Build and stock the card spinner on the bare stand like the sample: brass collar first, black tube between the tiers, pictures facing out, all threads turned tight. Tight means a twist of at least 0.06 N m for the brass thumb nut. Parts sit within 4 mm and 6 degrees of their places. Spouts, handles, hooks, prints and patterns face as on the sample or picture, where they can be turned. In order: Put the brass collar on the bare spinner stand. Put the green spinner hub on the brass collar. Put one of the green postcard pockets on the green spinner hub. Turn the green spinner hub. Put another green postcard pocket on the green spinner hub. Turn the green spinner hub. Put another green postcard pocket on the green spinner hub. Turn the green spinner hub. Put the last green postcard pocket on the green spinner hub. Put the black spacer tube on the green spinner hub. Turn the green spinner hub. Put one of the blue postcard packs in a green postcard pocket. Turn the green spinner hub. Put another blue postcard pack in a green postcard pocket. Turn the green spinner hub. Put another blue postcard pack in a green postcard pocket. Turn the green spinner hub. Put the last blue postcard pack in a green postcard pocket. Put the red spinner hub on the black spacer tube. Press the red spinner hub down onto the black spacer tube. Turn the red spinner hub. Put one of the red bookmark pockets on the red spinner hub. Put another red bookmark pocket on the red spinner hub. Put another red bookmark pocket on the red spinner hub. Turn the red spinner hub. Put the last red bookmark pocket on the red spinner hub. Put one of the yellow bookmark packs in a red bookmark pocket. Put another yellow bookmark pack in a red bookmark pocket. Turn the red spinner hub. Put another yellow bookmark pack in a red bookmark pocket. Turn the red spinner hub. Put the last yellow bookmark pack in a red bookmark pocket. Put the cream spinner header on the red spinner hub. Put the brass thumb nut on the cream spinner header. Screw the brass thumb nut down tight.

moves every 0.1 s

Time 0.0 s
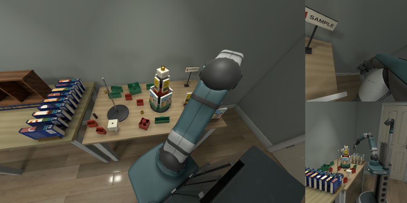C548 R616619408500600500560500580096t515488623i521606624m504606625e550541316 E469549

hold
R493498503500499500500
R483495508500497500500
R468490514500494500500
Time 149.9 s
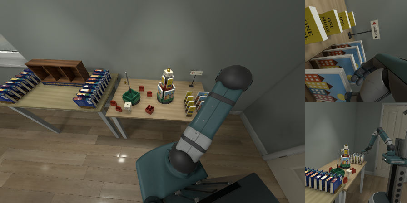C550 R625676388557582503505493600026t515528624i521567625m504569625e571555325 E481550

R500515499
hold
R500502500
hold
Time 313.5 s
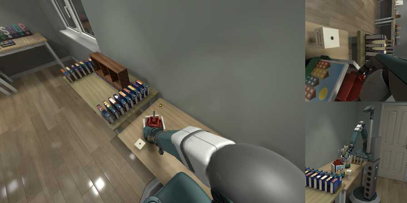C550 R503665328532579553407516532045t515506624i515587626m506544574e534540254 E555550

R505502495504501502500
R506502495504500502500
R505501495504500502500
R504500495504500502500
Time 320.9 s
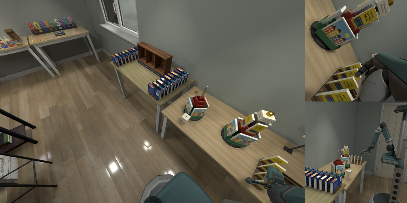C550 R653666262538591484566486574045t515506624i515587626m506544574e588539233 E555550

hold
hold
E498500
E484500
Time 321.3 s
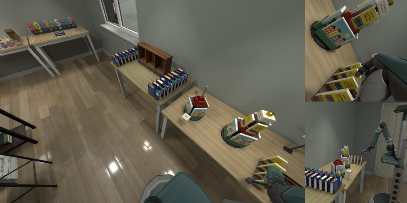C550 R653666262538591484565486574045t515506624i515587626m506544574e588539233 E554550

E457500
E423500
E391500
E367500
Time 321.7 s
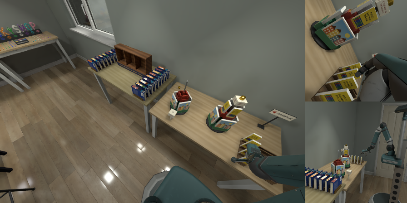C550 R641666299541591494545486588045t515506624i515587626m506544574e585539254 E540550

E354500
E354500
E368500
E394500
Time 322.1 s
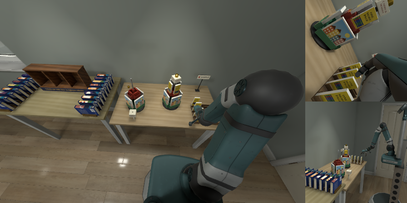C550 R580666366537591518486486598045t515506624i515587626m506544574e559539298 E505550

E429500
hold
hold
hold
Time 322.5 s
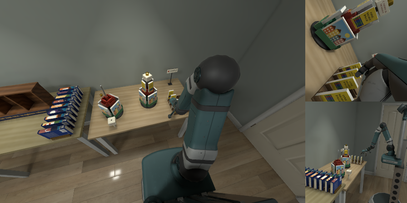C550 R546666381531591527463486592045t515506624i515587626m506544574e542539309 E491550

hold
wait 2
R501500501t500502500
R505501506500501500500t500513500i500489500
R511503512500503500500
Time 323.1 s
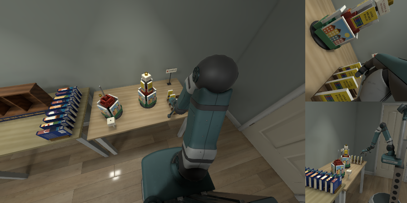C550 R546666382531591527463486592040t515509624i515584626m506544574e542539310 E491550

R519504520500505500500t500511500i500489500
R524505524500505500500t500509500i500488500
R524505524500505500500t500508500i500494500
R521505521500504500500t500503500i500494499
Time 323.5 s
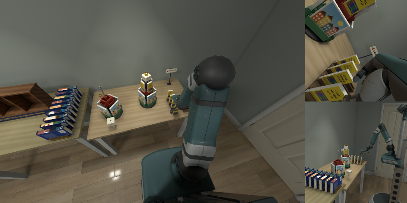C550 R554668391533591524470486594019t515523624i515570626m506544574e545543316 E491550

R516503516500503500500t500501500i500494499
R511502510500502500500t500503500i500498500
R506501505t500503499i500497499
R503500501t500502500i500501500
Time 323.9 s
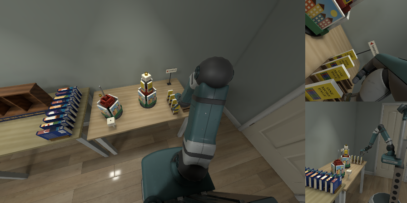C550 R559669396534591523473486595014t515526624i515566625m506544574e547545319 E491550

Rt500503499i500496499m500500499
Rt501508498i501492498m500500497
R500502500t500499500i500502500m500500501
R498509500t499497501i499505501
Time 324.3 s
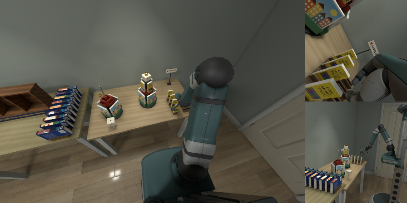C550 R560670396534591523473486595007t516531623i516561624m506544573e548545319 E491550

R496517500500500501500m500500502
R496521500
R497522500500500501500
R498519500
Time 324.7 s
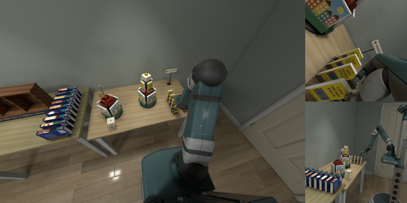C550 R558678396533592523473486595014t515526624i515567625m507544575e548550326 E491550

R499515500
R500509500
hold
R500500499
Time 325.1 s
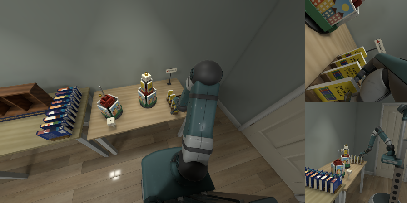C550 R558682396533592523473486595014t515526624i515567625m507544575e548553329 E491550

hold
hold
hold
Rt500505500i500497500
hold
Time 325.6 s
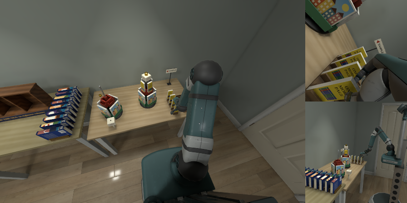C550 R558682396533592523473486595011t515529624i515565625m507544575e548553329 E491550

Rt500505500i500496500
Rt500504500i500496500
Rt500504500i500496500
Rt500504500i500496500
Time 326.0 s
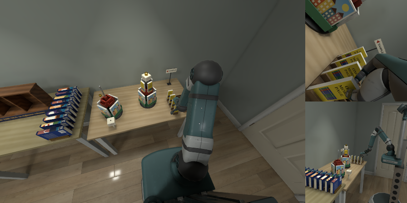C550 R558682396533592523473486595003t515534624i515561625m507544575e548553329 E491550

Rt500504500i500496500
Rt500502500i500496500
Rt501504498i501496498m500500499
Rt501510496i502490496m500500497
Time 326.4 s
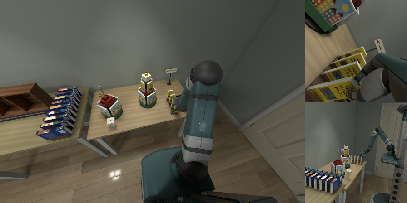C550 R558682396533592523473486595001t515535624i516558625m507544574e548553329 E491550

Rt502516494i503486494
Rt501515495i502487495m500500497
R500494500m500500497
R500482500m500500497
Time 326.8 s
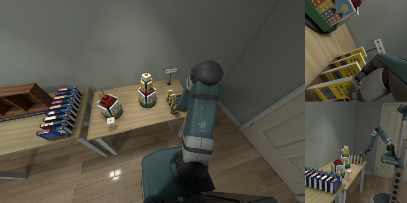C550 R558680396533592523473486595000t515536624i516558625m507544570e548552328 E491550

R489478500500498500500m500500497
R470483500500494501500
R451494500500490501500m500500497
R440502500500487501500
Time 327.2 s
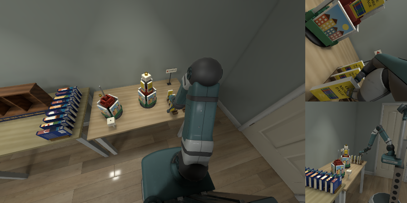C550 R544675396529592526464486592000t515536624i516558625m507544567e543547323 E491550

R434504500500486502500t502514495m500500497
R432500501500486502500
R431494500500486502500m500500497
R431488500499487502500
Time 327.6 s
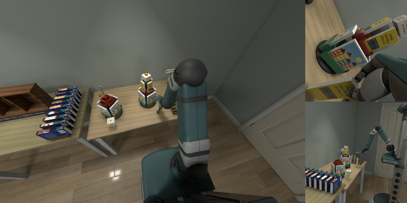C550 R517674396522593530446485583000t515536624i516558625m507544563e532548323 E491550

R432483500499487502500
R433479500499487502500
R433475500500488502500
R434473499500489502500
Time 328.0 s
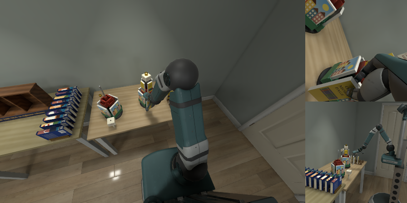C550 R490665396515593533433485573000t515536624i516558625m507544563e523545317 E491550

R436471497499489502500
R438469496499490502500
R438467496499490502500
R439466495500490502500
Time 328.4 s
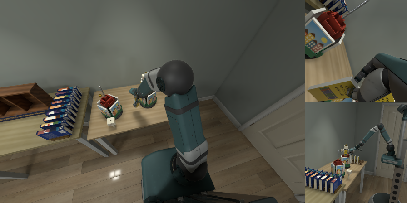C550 R464652395508594533423485562000t515536624i516558625m507544563e518543310 E491550

R440466494499491501500
R440466494499491501500
R440466494499492502500
R440468493499492502500
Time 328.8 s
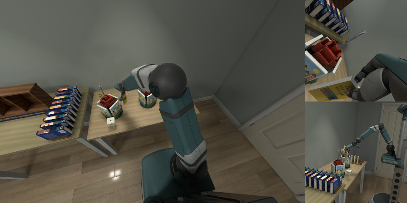C550 R440638392503595533417484553000t515536624i516558625m507544563e512543307 E491550

R443471493499493502500
R450477494500494501500t503514495m500501500
R460483496500495501500
R471489497500497501500
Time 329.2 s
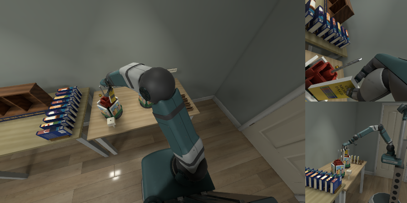C550 R421629390499595532413484546000t516536624i516558625m507545563e506546307 E491550

R483494498
R493497498
hold
R500500499500500500500
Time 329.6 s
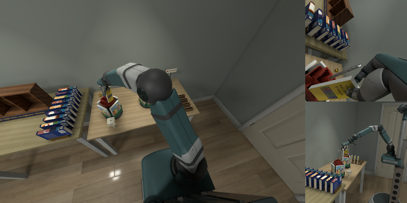C550 R418628390498595532412483545000t516536624i516558625m507545563e504547307 E491550

R500500500
hold
R498500501
R495501503499500499500
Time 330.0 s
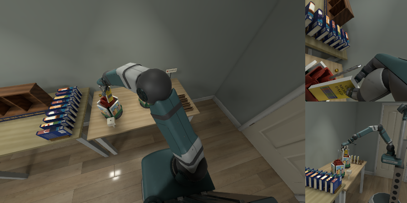C550 R417629390499595531412484545000t516536624i516558625m507545563e503547307 E491550

R492503505498500499500
R491504506498500498500
R493504505498500499500
R497504503
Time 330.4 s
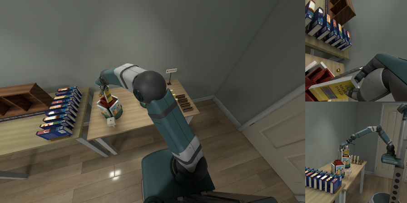C550 R414630392501596529412487546000t516536624i516558625m507545563e500551310 E491550

R500504502
R502503503
R502503503500500500500
R501505501501499500500
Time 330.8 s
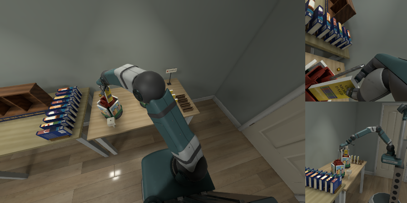C550 R414632393501596529412487546000t516536624i516558625m507545563e500552311 E491550

R500505499
R500503499
hold
hold
hold
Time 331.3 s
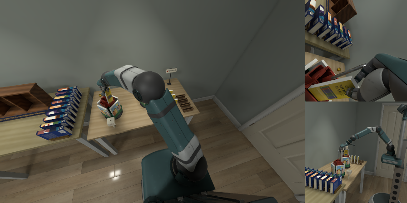C550 R414634393501596530412487545000t516536624i516558625m507545563e500552311 E491550

R499505498502498499500
R499511497503496498500
R498515496504495498500
R498515496505495498500
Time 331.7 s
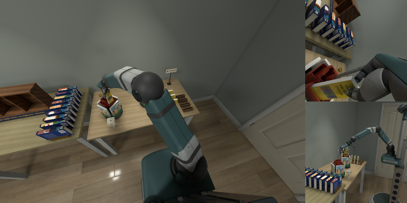C550 R414637392501594533410487541000t516536624i516558625m507545563e499553311 E491550

R499515496504495498500
R500512497503497499500
R500507498
hold
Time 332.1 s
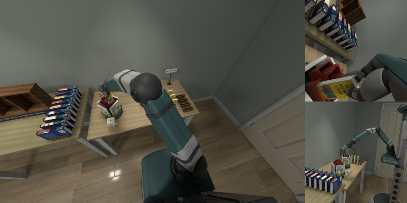C550 R414642391501593537408487536000t516536624i516558625m507545563e498554312 E491550

hold
hold
R501500500t501510497i502491497
Rt500504499i500497499
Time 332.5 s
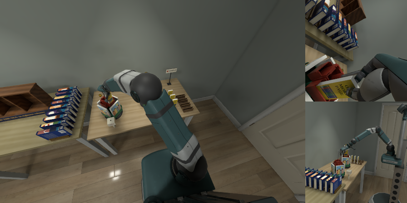C550 R414642391501593537408487536000t516536624i516558625m507545563e498554312 E491550

Rt500499500i500501500
R501500500t500497500i499503500
R502500499t500495500i500505500
R502498499t500481500i500518500m500498503
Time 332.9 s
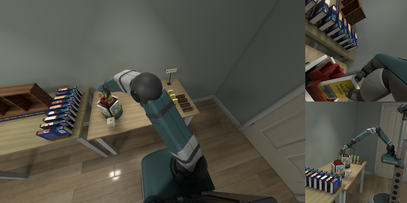C550 R414642391501593537408487536005t516533624i516561625m507545563e498553312 E491550

R501489500m500499504
R501481498500500499500t499487500m499499509
R506480488500498499500m499499507
R509484477502496498500m500500506
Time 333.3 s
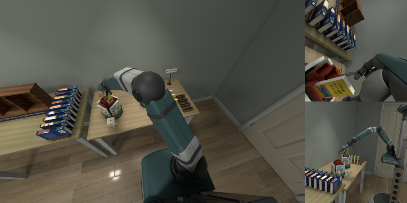C550 R415636389501593538407487535030t515516624i516578625m506543571e500550309 E491550

R495496469504490496500
R476509468506485494500
R464527481506485493500
R463539494506487494500
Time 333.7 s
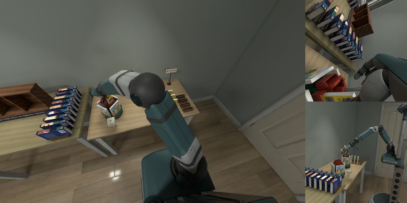C550 R408639379501589545402492517031t515515624i516578625m507543574e497550306 E491550

R471545499506489495500
R481546498506491496500
R491541499504494497500
R497534503
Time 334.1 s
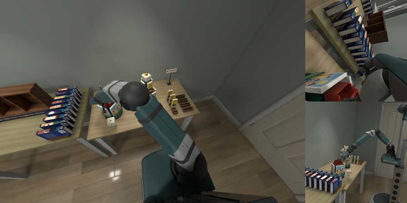C550 R400658378501586552400498504031t515515624i516578625m507543574e487562311 E491550

R500526508501500500500
R500520510
R494511507499501500500
R488504503496502499500
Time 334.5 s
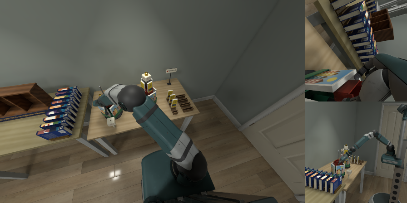C550 R398666382501585552400499505031t515515624i516578625m507543574e484568314 E491550

R486501500495502499500
R486500501495502499500
R487499502495502499500
R488499502496503499500
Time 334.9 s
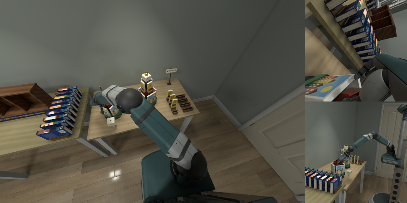C550 R393667382505589545400501508031t515515624i516578625m507543574e481573315 E491550

R488499503496503500500
R489500503496503500500
R490500504497502499500
R492500505497502499500
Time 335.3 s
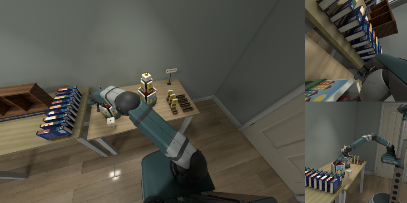C550 R388667383507591540401503511031t515515624i516578625m507543574e478578316 E491550

R492500505497502499500
R493500505497502499500
R494500506497502500500
R494500506498503500500
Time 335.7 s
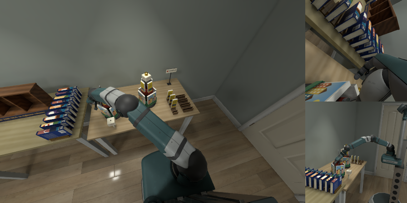C550 R385667385510593536401505514031t515515624i516578625m507543574e476584318 E491550

R495501506498502500500
R495500506498502499500
R496500506498502499500
R496500506498502500500
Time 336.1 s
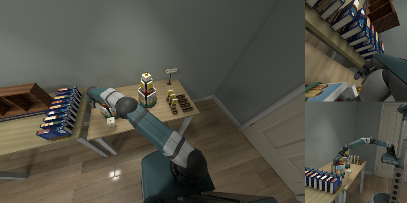C550 R383667388512594532402506517031t515515624i516578625m507543574e475590319 E491550

R496500506498502500500
R497500505498502500500
R498500505498502500500
R498500505
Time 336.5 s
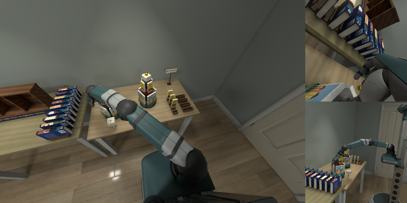C550 R382667390513595529402507520031t515515624i516578625m507543574e474596321 E491550

R498500505499501500500
R498500504499501500500
R499500503499501499500
R499498502499501500500
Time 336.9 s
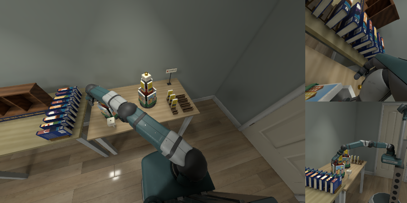C550 R381667391514595528403508522031t515515624i516578625m507543574e473603322 E491550

R498491498
R497483494500499500500
R497480492
R498483494
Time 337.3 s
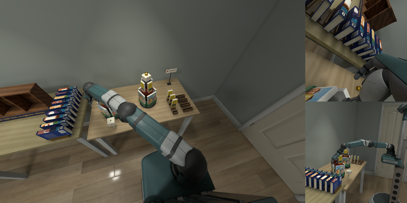C550 R380662390514595527403508521031t515515624i516578625m507543574e473600321 E491550

R499490497
hold
hold
hold
R499488501500500500500t500512500i499489500
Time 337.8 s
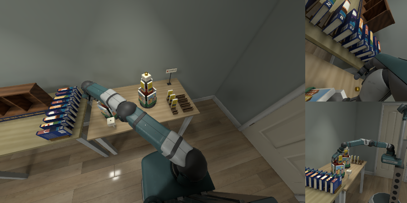C550 R380659389514595527403508521031t515515624i516578625m507543574e473599320 E491550

R499474502t500505500i500497500
R500457503t500503500i500498500
R504445503501501501500t500503500i500496500
R509438504501502502500i500496500
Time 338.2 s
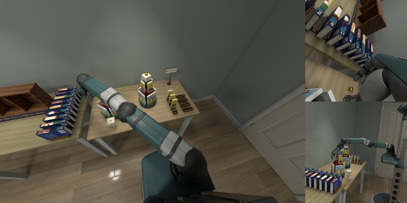C550 R380643390513595528403507521021t515521624i515572625m507543574e473600320 E491550

R514436505501502502500t500504500i500496500e508475501
R519437507501503502500t500501500i500499500e508478503
R523439509501503501500t501507499i501494499m500500499
R528441511501504502500t500502500i500498500m500500501e515465501
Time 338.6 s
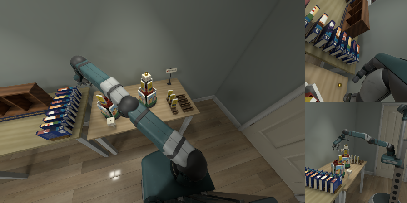C550 R387617393512595529403504525015t515526624i516568625m507543573e477589321 E491550

R533443514501505502500t500505499i500496499m499500500e518465502
R537447518501506502500t499499501i499501501m500500501e518474505
R539453522501507502500t500504499i500497499m500500499e516487509
R542458527502508502500t500499500i500502500m500500501e518486510
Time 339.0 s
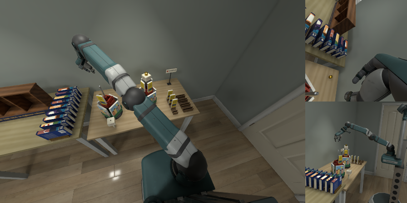C550 R401594400511595529406501534011t515529624i515566625m506543574e484578323 E491550

R546464531502508502500t500498500i500501500e519490512
R549471534502509502500
R551478537501510502500
R554486538502510502500e531471503
